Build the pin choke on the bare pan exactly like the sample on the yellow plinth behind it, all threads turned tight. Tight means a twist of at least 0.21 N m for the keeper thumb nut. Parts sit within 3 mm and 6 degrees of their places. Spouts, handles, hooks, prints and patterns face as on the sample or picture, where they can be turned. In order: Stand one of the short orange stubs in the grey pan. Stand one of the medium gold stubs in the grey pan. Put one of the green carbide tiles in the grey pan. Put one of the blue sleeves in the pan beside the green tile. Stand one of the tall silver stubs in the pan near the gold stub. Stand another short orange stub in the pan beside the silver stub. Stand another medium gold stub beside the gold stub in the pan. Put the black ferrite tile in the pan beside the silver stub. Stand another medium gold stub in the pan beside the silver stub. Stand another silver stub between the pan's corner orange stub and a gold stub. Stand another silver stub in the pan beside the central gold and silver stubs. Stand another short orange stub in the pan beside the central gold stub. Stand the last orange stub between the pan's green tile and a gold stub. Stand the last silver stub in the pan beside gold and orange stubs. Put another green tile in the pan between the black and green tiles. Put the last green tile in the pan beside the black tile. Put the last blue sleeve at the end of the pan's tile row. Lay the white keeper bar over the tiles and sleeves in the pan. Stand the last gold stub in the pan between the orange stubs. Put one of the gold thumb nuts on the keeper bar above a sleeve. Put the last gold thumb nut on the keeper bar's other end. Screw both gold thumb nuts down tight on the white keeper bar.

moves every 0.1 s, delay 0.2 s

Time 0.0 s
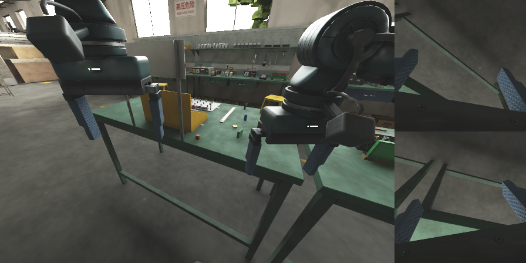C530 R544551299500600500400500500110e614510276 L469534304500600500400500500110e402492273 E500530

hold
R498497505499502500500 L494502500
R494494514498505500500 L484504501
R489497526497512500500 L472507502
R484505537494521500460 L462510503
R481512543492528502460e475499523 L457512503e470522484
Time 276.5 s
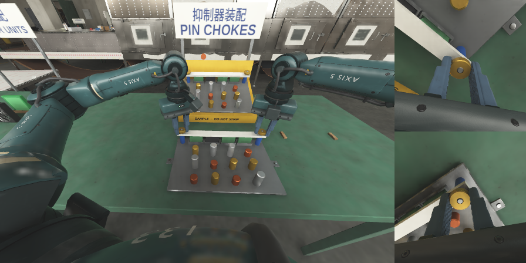C540 R559577339500600501592501461025e598519274 L488578342501600500411501455025e417540326 E523540

R500500500500535500500
R500500500500537500500
R500500500500532500500
R500500500500530500500
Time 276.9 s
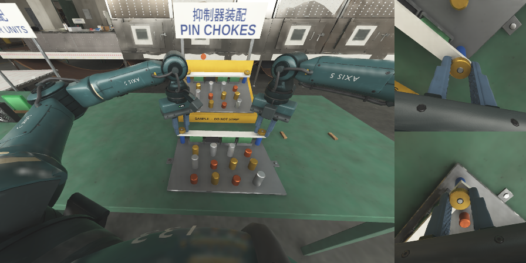C540 R559577339500600501570500429025e597518274 L488578342501600500411501455025e417540326 E523540

R500500500501530500500
R500500500501530500500e498493498
R501500500500530500500
R501500500500530501500
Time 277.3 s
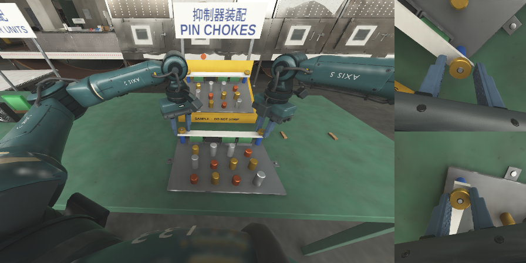C540 R559576339500600500526500403025e596516274 L488578342500600500411501455038e417540326 E523540

R501500500501530500500
R500500500500493500500
hold
hold
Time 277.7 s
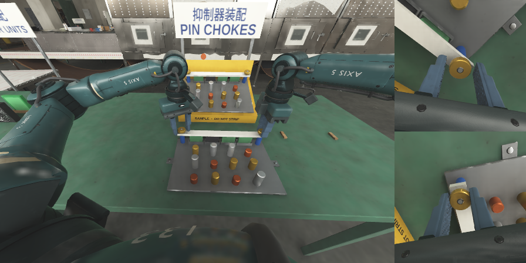C540 R559576339500600501510501400026e596515274 L488578342501600500411501455038e417540326 E523540

hold
hold
R500500500500498500513
hold
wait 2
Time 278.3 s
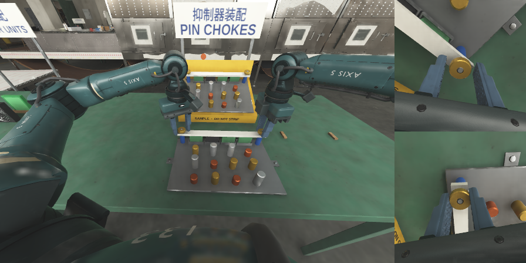C540 R559576339500600500516500401031e596516274 L488578342501600500411501455038e417540326 E523540

R500496500 L500497500
R500485499 L500487500
R504474495500499500500 L498477499500498500500
R512468483500496499500 L493472498500493500500e497481497
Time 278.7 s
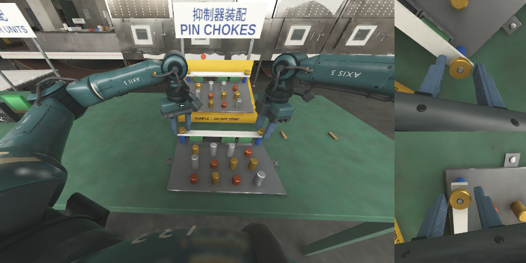C540 R559575339500600500517500401038e596514273 L488577342500600500411500455038e417539326 E523540

R521467471500492500500 L489472497500487500500e489474492
R527474462500489500500 L485475495500484500500e487477490
R529482458499488500522 L484480495500483501512
R531485456499487500500 L482483496500483501500
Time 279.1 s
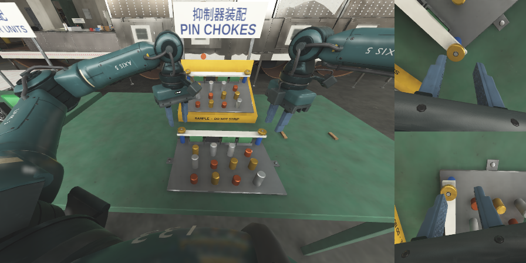C540 R567561328500600501527501404038e605508263 L483564341501600500420501440038e414530324 E523540

R531487455499486500500 L483485495500483500500
R532488454499485500500 L482485495500483500500e486492489
R531488456499485500500 L482486495500483500500e487489488
R531488456499486500500 L482487495500483500500e488493489
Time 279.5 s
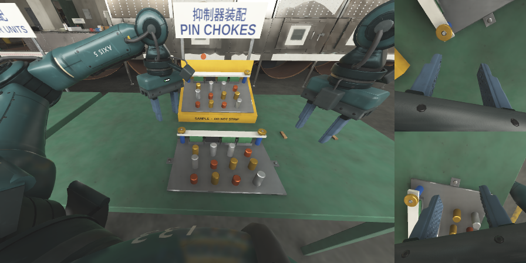C540 R581554308500600501547501412060e619508244 L475557339500600500438500421050e408527320 E523540

R532487455499486500500 L482488495500483500500e488497490
R532487455499486500500 L481487494500483500500
R531488456499487500500 L481486495500483500500
R531489458499488500500 L480487495499483501500
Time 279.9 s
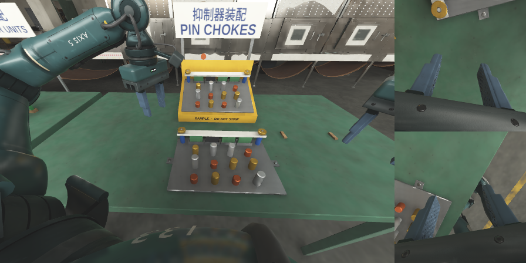C540 R593549291500600501563501422060e628513223 L468552337501600500458501409050e402525315 E523540

R529489461499489500500 L479487494500483501500e488496487
R522493469499492500500 L480488494500486500500e487492484
R514496479499495500500 L484491496500490500500e488492485
R507498490 L492495498500495500500
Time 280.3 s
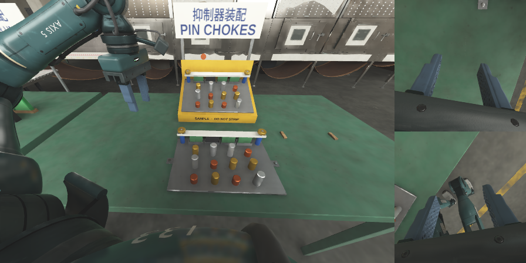C540 R605544273500600501575501434060e631520207 L459546334500600500482500402050e397524309 E523540

L498499500
hold
hold
hold
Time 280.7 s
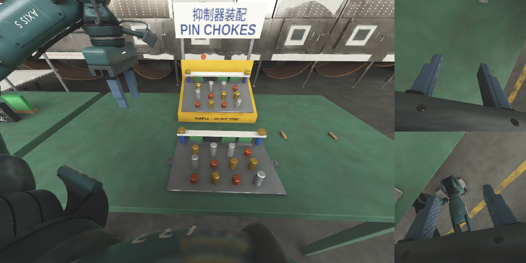C540 R608544269500600500577500437060e631522205 L456544334500600500489500401050e395523307 E523540

hold
hold
hold
hold
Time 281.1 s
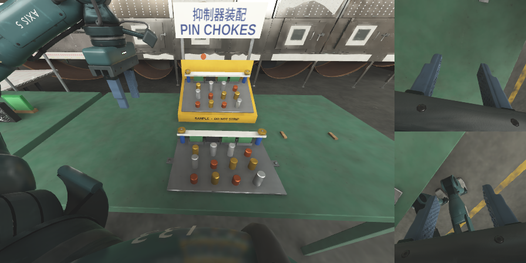C540 R608544269500600500577500436060e631522205 L456544334500600500489500401050e395522307 E523540

hold
hold
hold
hold
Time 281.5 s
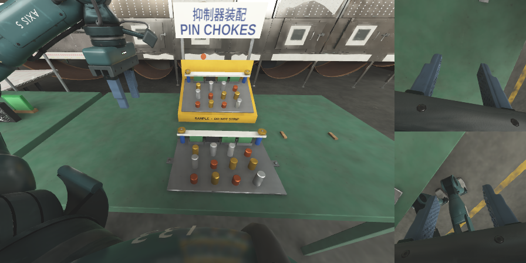C540 R608544269500600500577500436060e631522205 L456544334500600500489500401050e395522307 E523540

done
